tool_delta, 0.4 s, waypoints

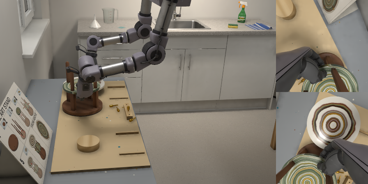R -283 685 1757, -13 49 -86, 0 87 49, 8, tips 15 36 123, 22 59 125, 5 59 125, -12 43 56, -28 40 50. L -286 686 1579, -30 47 83, -10 -88 47, 8, tips 16 -36 123, 22 -59 125, 5 -59 125, -12 -43 56, -28 -40 51. Base. Camera 1629, 1 39 92, 100 -3 0

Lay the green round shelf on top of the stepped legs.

R500500500499500500492t503529486i498480491m500483491r500500500l500500500 L500500500501500500503t500501500i500498500m500499500r500500500l500500500 B500500500
